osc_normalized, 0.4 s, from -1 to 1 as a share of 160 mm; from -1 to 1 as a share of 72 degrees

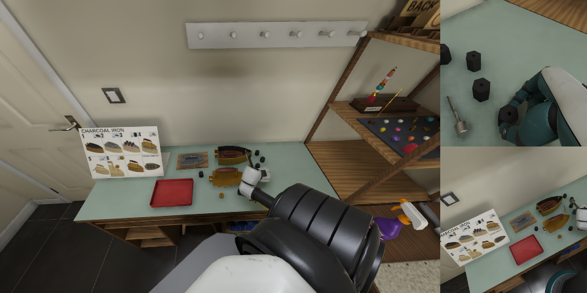R 272 -542 30, 37 -20 -91, -47 -88 0, 12, tips 16 27 124, 15 64 125, 7 45 62, -10 43 56, -22 41 51. Base. Camera 50 -58 762, 53 -46 -72, -66 -75 0

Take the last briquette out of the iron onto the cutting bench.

[0.000, 0.000, 0.000, 0.000, 0.000, 0.000, 0.60, -0.003, -0.067, 0.010, -0.006, 0.068, 0.011, 0.000, 0.000, 0.000, 0.000, 0.000, 0.000, 0.000, 0.000, 0.000, 0.000, 0.000, 0.000]
